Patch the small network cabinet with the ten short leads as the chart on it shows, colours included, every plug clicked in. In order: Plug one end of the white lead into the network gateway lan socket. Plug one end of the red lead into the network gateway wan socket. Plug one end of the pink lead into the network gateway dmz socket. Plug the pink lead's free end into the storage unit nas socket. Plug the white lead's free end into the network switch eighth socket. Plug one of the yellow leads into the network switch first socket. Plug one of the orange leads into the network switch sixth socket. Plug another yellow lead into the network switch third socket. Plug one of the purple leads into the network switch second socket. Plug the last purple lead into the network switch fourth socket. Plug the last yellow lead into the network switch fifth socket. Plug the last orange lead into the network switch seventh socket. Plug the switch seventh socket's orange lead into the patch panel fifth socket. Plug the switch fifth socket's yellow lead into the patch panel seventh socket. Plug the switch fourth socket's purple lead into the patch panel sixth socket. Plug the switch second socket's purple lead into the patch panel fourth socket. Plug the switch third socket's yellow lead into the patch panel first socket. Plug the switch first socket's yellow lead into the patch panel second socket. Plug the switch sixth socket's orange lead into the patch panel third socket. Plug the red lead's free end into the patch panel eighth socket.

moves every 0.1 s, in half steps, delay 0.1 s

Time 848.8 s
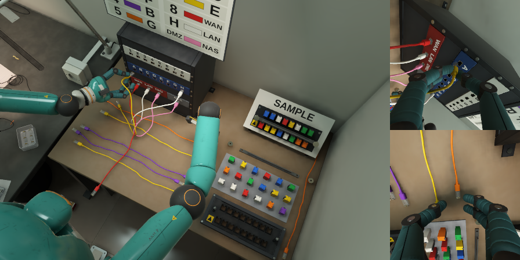C565 R523778367500600500550500586031t500476645i512523646m488523647e506710295 L452742416572524565476421556012t500508645i512490643m488468647e337713370

hold
hold
hold
R497518506500496500500t500505500i500496500m500495500 L504494507499504498500
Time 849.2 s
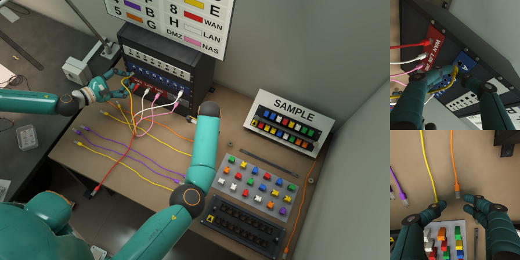C565 R523777367500600500550500586031t500476645i512523646m488523647e505710295 L452742416572524565476421556012t500508645i512490643m488468647e337713370

R494536514500492500500 L508490511499510498500
R494546514500492500500t500502500i500499500m500499500 L507494512
R497542508t500503499i500498499m500497499 L502498508
R501534502t500501500i500498500m500499500 L500498504
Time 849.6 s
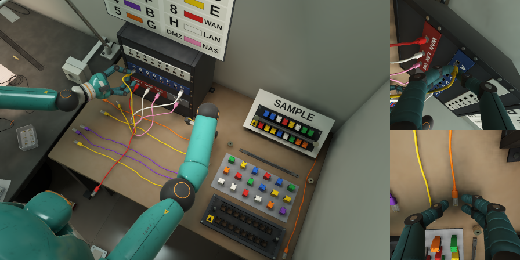C565 R523785370500600500546500589024t500479645i512520646m488520647e499712300 L453740418575524561478421558012t500508645i512490643m488468647e337712370

R500522500t500503499i500498500m500497499 L498494505
R500512500t500506498i500496499m500495499 L496494505
Rt500509497i500494498m500493498 L496496505502498499500
L499500503508492494500
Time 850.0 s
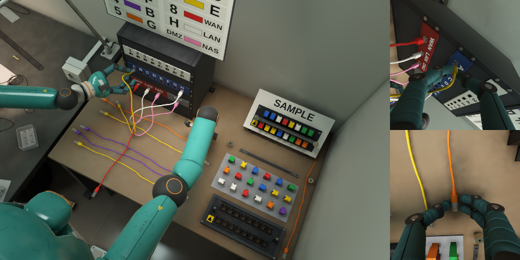C565 R523789370500600501546500589016t500484644i512517645m488516645e494713303 L453739418575524561478421557012t500508645i512490643m488468647e337711370

Rt500495502i500502502m500504502 L504504500514484488500
Rt500492503i500504502 L510506497519480485500
Rt500491503i500505503m500507503 L512508496521478484500
Rt500493502i500505502 L514510497522478486500
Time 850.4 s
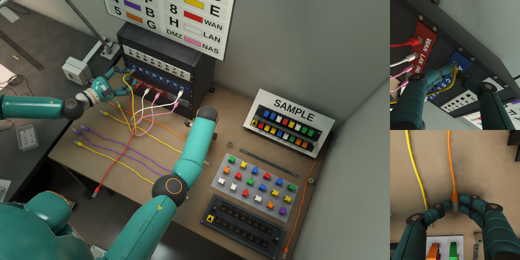C565 R523789370500600500546500589016t500483645i512516646m488516646e493713303 L454741418567509574463418543012t500508645i512489643m488468647e341725366

Rt500494502i500505502m500506502 L515510499522478486500
L511506499513486491500
Rm500505501 L505502502505496497500
Ri500504501m500505501
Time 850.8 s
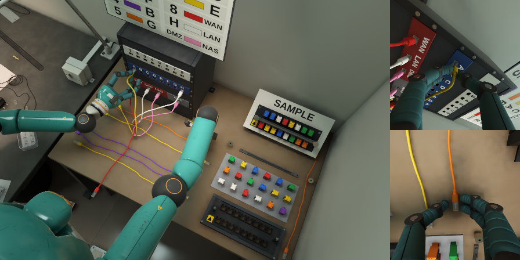C565 R523788370500600500546500589021t500480646i512518647m488518647e493713303 L455742418559497581454417531012t500508645i512489643m488468647e347733362

Ri500504501
Ri500504501
Rt500503500i500497500m500497500
R500504500t500505500i500495500m500495500 L502500508503502496500
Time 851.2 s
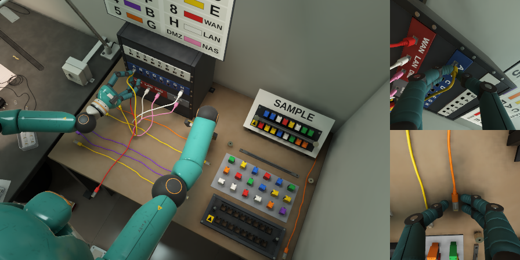C565 R523788370500600500546500589023t500479646i512518647m488520647e493713303 L455742418559497581454416530012t500508645i512489643m488468647e347733362

R500502500t500506500i500494500 L502502512506502495500
Rt500506500i500494500m500494500 L504500516
Rt500506500i500494500m500494500 L505498518
Rt500506500i500494500m500494500 L506498520502500499500
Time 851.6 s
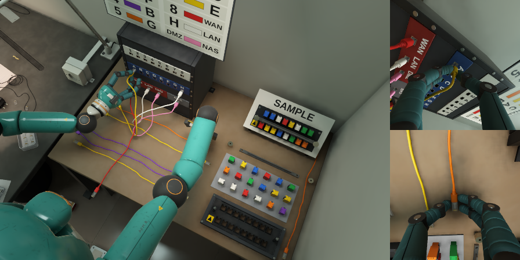C565 R522788370500600500546500589011t500485646i512513647m488514647e494713303 L455743419560493580452417529012t500507645i512489642m488468647e347734361

R501502502t500501499i500499499m500494499 L506498520
Rt500504498i500496498m500497499 L506498520
Rt500508496i500493497m500496498
R501502502t500512495i500491497m500494497
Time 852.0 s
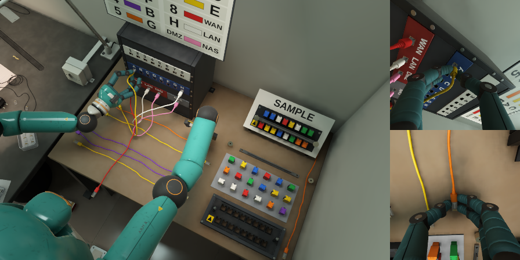C565 R522788369500600500546500589009t500486646i512512647m488511647e494713303 L455742419560493580452417528012t500507644i512488642m488468647e348734361

Rm500493497
hold
Ri500491496
hold
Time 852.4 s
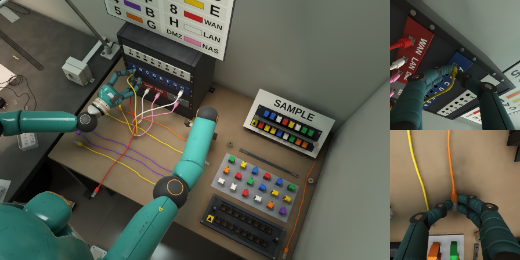C565 R522788369500600500546500589007t500487646i512512647m488511647e494713302 L456742420560493580452417528012t500507644i512488642m488468647e348734361

R501504502
R504506503
hold
hold
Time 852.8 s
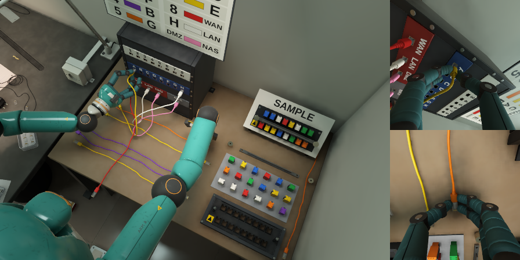C565 R523788369500600500546500589007t500487646i512511647m488511647e493713303 L455742420560493580452417528012t500507644i512488642m488468647e348734361

hold
L505498518
L504498520
L506498524
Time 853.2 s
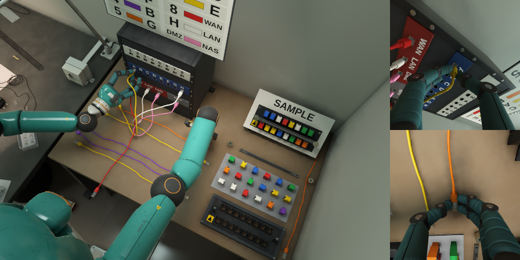C565 R523788369500600500546500589007t500487646i512511647m488511647e493713304 L456742420560493580452417528012t500507644i512488642m488468647e348734361

L506496529
L507496530
L507496530
L507496530
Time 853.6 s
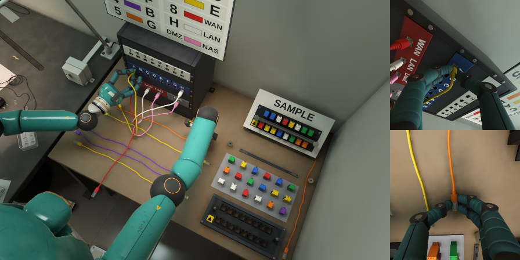C565 R523788369500600501546500589007t500487646i512511647m488511647e493713304 L456742421560493580452417529011t500506644i512488642m488468647e348734361

L507498530
L506498529
L504498525
L501500511
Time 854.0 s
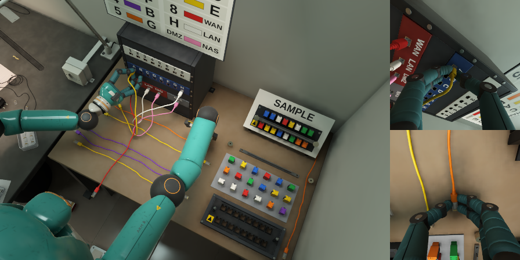C565 R523788369500600501546500589007t500487646i512511647m488511647e493713304 L456742421560493580452417529010t500505643i512488641m488468647e349734361

L498502496
L497502490
L495502487
hold
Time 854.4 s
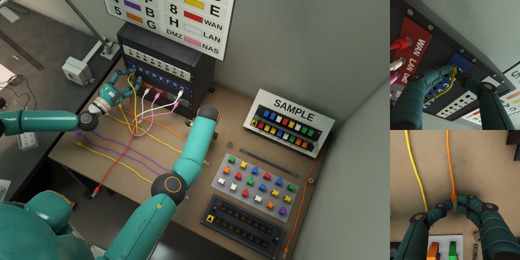C565 R523789370500600500546500589007t500487646i512511647m488511647e493713304 L456742421559492580452417527011t500506644i512488643m488468647e348735361

hold
L499502489498502501500t500504499i500497502m500511500
Lt500529501i500480504m500503500
Lt500532499i500476504
